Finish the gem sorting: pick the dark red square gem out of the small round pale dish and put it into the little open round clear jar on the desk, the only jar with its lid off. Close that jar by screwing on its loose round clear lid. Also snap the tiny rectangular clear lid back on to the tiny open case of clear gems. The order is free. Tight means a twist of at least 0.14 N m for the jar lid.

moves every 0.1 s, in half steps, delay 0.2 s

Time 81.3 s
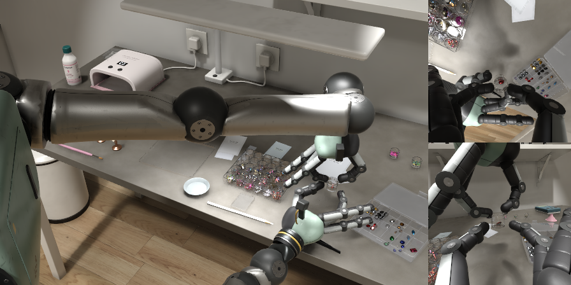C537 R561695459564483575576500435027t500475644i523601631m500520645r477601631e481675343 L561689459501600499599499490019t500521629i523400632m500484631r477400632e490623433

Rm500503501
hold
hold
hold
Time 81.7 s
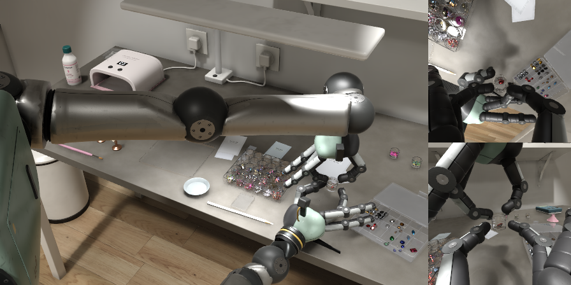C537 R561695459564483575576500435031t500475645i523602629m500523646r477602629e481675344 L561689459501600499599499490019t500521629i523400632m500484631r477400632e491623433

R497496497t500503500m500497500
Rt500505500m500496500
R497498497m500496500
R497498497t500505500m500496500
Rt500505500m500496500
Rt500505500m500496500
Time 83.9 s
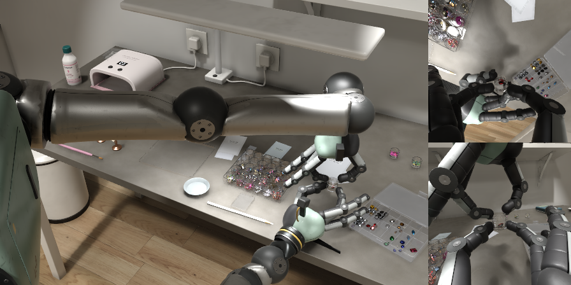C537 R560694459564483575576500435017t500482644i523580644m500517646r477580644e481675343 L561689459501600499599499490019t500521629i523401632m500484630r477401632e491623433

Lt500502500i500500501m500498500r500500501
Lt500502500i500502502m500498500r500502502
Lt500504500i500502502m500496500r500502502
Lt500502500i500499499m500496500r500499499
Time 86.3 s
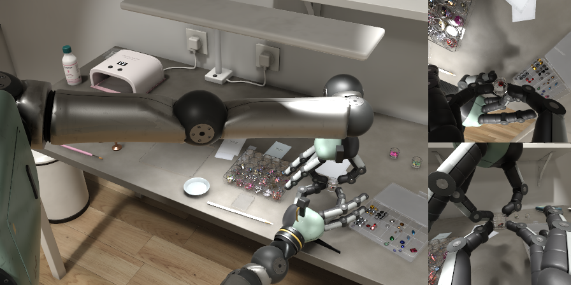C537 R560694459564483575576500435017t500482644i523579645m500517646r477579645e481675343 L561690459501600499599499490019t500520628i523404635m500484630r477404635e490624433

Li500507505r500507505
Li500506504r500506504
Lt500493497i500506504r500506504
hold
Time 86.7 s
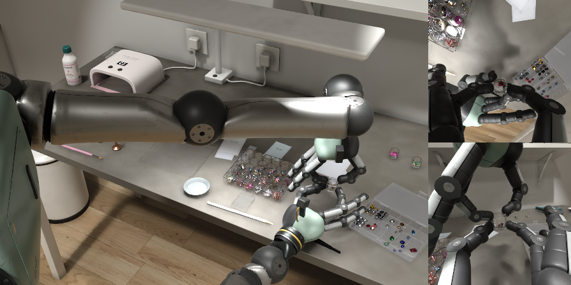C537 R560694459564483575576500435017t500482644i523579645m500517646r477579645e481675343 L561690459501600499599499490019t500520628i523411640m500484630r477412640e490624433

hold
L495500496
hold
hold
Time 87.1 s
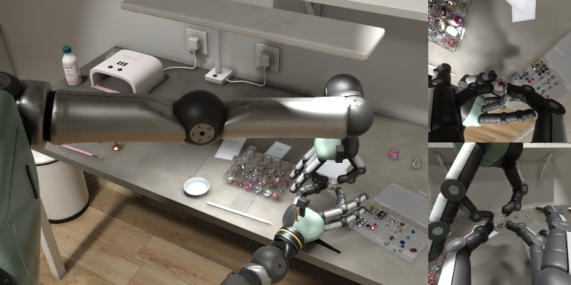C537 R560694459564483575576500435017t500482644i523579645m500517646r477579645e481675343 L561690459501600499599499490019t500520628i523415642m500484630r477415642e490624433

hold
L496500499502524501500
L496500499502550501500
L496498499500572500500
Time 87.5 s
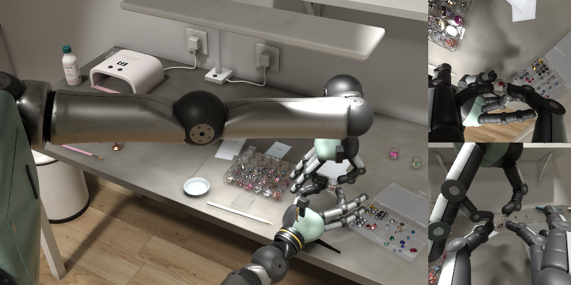C537 R560695459564483575576500435017t500482644i523579645m500517646r477579645e481675343 L561690459500600500597500478019t500520628i523415642m500484630r477415643e490625433

L496498501500588500500
L496500501500598500500e496518505
L496500499500602500500
L496500499500604500500
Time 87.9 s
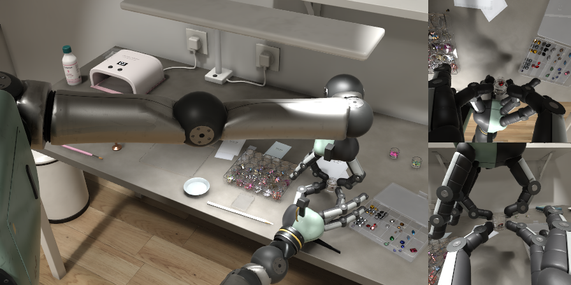C537 R560694459564483575576500435017t500482645i523579645m500517646r477579645e481675343 L562690459500600500570499429019t500520628i523415642m500484630r477415643e490626433

L496500501500602500500
L496500501502592501500e494524507
L496500501500578500500
L496500501500546500500
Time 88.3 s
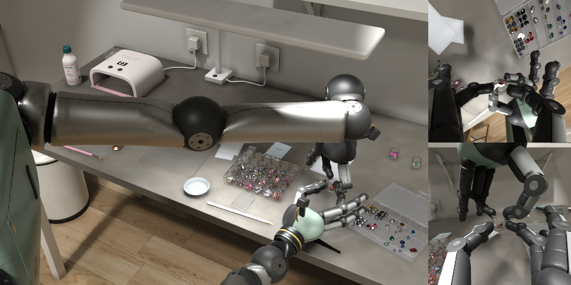C537 R560694459564483575576500435017t500482645i523579645m500517646r477579645e481675343 L562690459500600500503500400018t500520628i523415642m500484630r477415643e489629434

hold
L494500500
hold
hold
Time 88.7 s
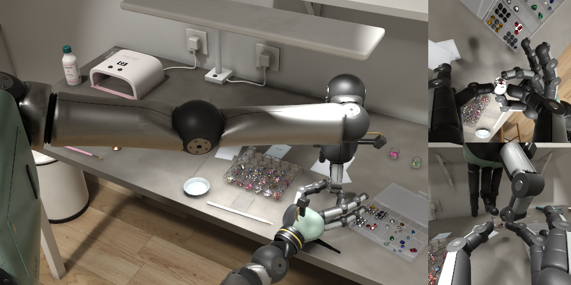C537 R560694459564483575576500435017t500482645i523579645m500517646r477579645e481675344 L562690459500600499483499401018t500520628i523415642m500484630r477415643e489631435

L496500501500528500500
L496500499501558498500
L496500499502580499500
L496500499502594501500
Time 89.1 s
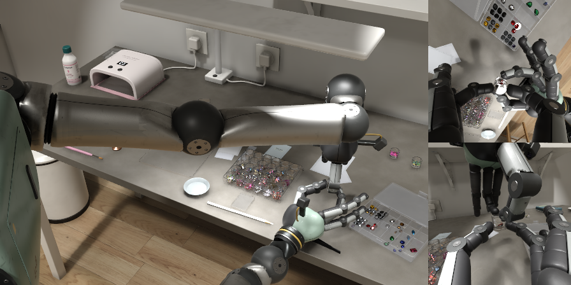C537 R561695459564483575576500435017t500482645i523579645m500517646r477579645e481675344 L562690459501600499456499410018t500520628i523415642m500484630r477415643e488632435

L496500499500600500500
L496500499500604500500t500493498m500511494r500499499
L496500501501600498500
L496500499501592498500
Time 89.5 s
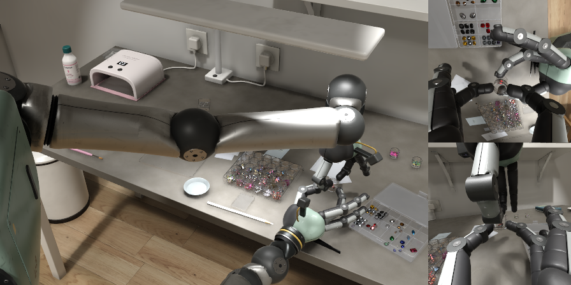C537 R561695459564483575576500435017t500482645i523579645m500517646r477579645e481675343 L563690459500600499411499455018t500520628i523415642m500484630r477415643e486639438

L496500499501578498500r500502501
L496500499500562500500
L496500499500534500500r500504502
hold
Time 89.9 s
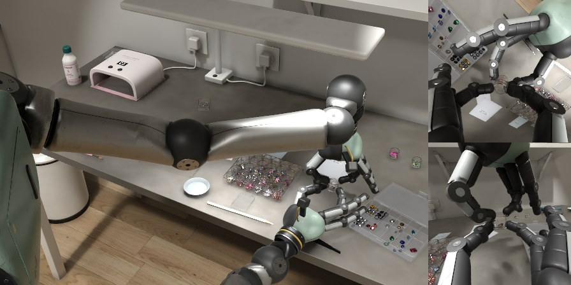C537 R561694459564483575576500435017t500482645i523579645m500517646r477579645e481675343 L562690459500600499401500512018t500520629i523415642m500484630r477416643e482646442

hold
L495500496m500510495r500502501
L493500494
hold
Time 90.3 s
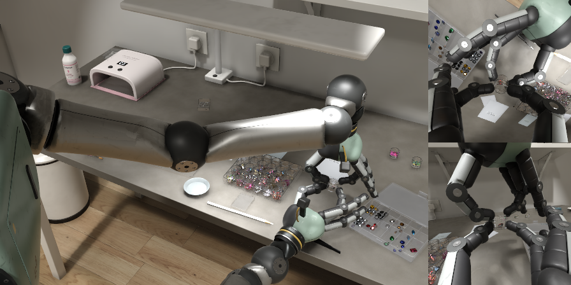C537 R561695459564483575576500435017t500482645i523579645m500517646r477579645e481675343 L562690458500600499402500517018t500520629i523415642m500484630r477419644e482647442

L495500496
hold
hold
Lt500494497m500508496r500501500
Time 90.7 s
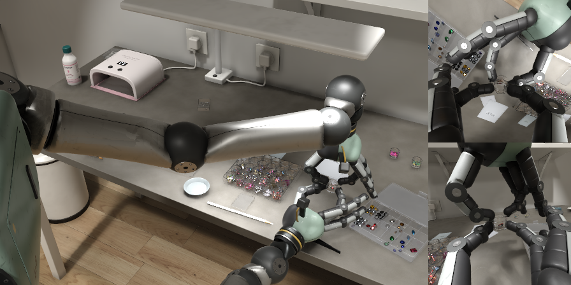C537 R560695459564483575576500435017t500482645i523579645m500517646r477579645e481675343 L562690458500600499401500517018t500520629i523415642m500484630r477420644e481647442

Lt500498499m500503499
Lt500501500m500499500r500499500
Lr500499500
Lt500501500
Lt500501500m500498500
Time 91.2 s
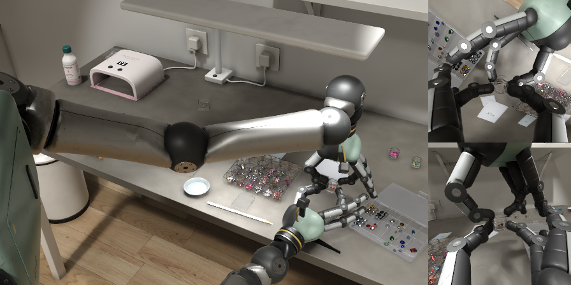C537 R560694459564483575576500435017t500482645i523579645m500517646r477579645e481675343 L562690458500600499401500517020t500521629i523415642m500484630r477419644e481648442

Lt500504500m500496500
Lt500506501i500494496m500493501r500493496
Lt500506501i500490494r500488493
Lt500502500i500487491r500487492
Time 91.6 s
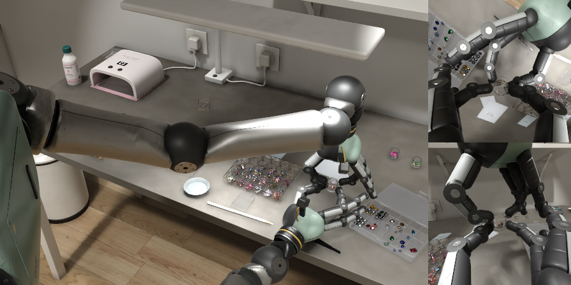C537 R560694459564483575576500435017t500482645i523579645m500517646r477579645e481675343 L562691458500600499401500517027t500524629i523414642m500480630r477418644e481648442

Li500488491m500499500r500489492
Lt500498500r500491493
Lr500491493
Lt500499500i500497497
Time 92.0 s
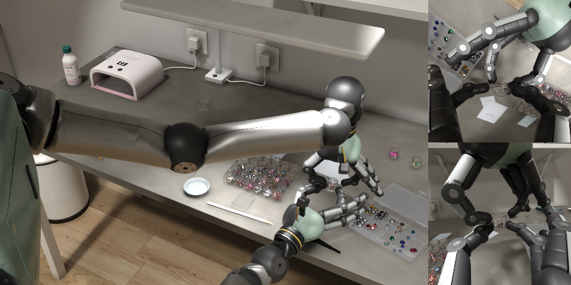C537 R560694459564483575576500435017t500482645i523579645m500517646r477579645e481675343 L562691458500600499401500517032t500526629i523401632m500477630r477403634e481648442

hold
Li500497497r500498498
Lr500499499
Li500497498
hold
Li500497497
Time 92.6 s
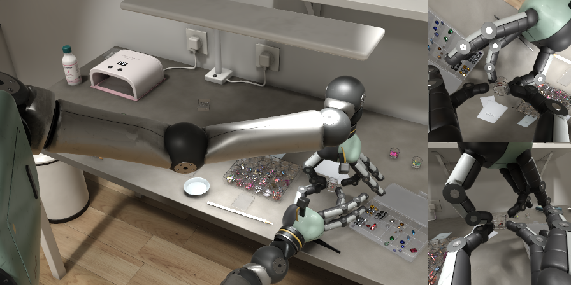C537 R560694459564483575576500435017t500482645i523579645m500517646r477579645e481675343 L562691458500600499401500517031t500525629i523400632m500477630r477398629e481648442

L498496499i500498498
hold
hold
hold
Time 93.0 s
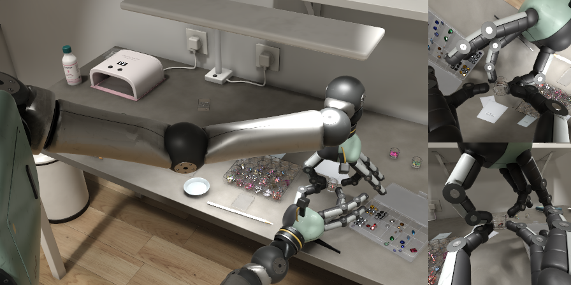C537 R560694459564483575576500435017t500482645i523579645m500517646r477579645e481675343 L562691458500600499401500517031t500525629i523398629m500477630r477398629e481647442

L496496499500474500500
L498494499500444500500
L498494501502414501500
L498494501502394501500e525450480
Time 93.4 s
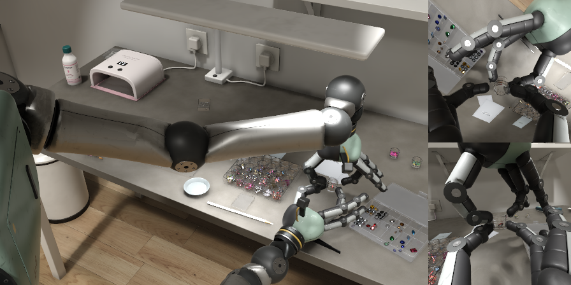C537 R560694459564483575576500435017t500482645i523579645m500517646r477579645e481675343 L562690458500600499401500489031t500525629i523397629m500477630r477398629e482646441

L496496501500384500500
L494496498500386500500
L494496500500384500500
L494496498500384500500
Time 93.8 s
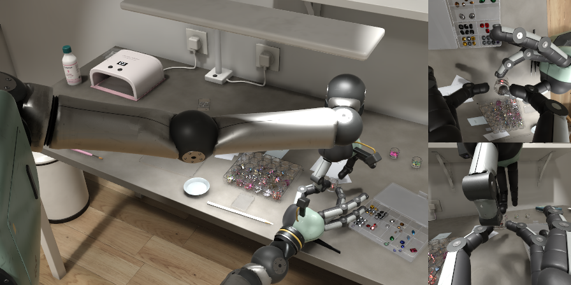C537 R560694459564483575576500435017t500482645i523579645m500517646r477579645e481675343 L562690459500600499444500417031t500525629i523397629m500477630r477398629e487636437

L492496498500386500500
L492496498502384501500
L494496498501384502500
L495498496499382502500
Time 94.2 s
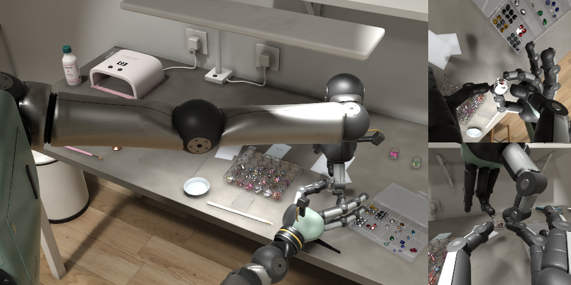C537 R560694459564483575576500435017t500482645i523579645m500517646r477579645e481675343 L562690460501600500515499401031t500525629i523397629m500477630r477398629e489629434

L495496496500386500500
L493498496500388500500
L495498496502400501500
L495498496502420501500
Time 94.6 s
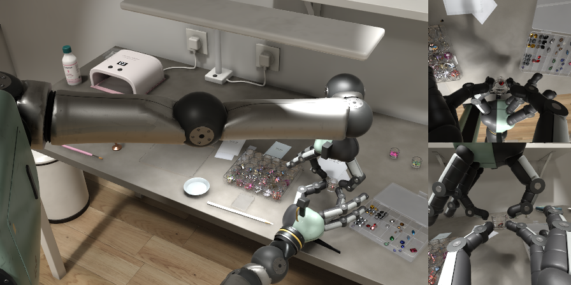C537 R560694459564483575576500435017t500482645i523579645m500517646r477579645e481675343 L561690459500600499590500456031t500525629i523397629m500477630r477398629e490625433

L497500497500446500500
L494502498500470500500
L494500498
hold
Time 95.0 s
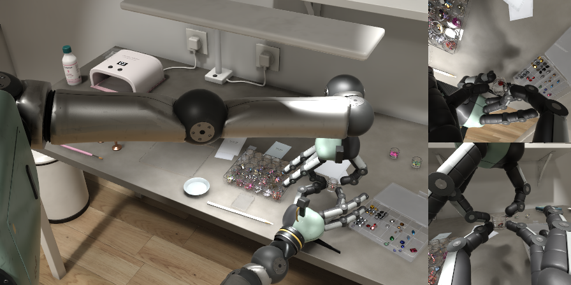C537 R560694459564483575576500435017t500482645i523579645m500517646r477579645e481675343 L562691459500600499599500489031t500525629i523397629m500477630r477398629e490624433

L496496499500500500500
hold
hold
hold
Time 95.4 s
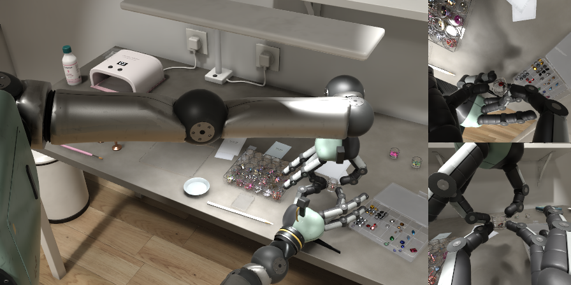C537 R560694459564483575576500435017t500482645i523579645m500517646r477579645e481675343 L562691459500600499599500490031t500525629i523397629m500477630r477398629e490624433

hold
L495498496
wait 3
Lt500497500m500503500
Lt500495500m500505500
hold
Lt500496500m500505500
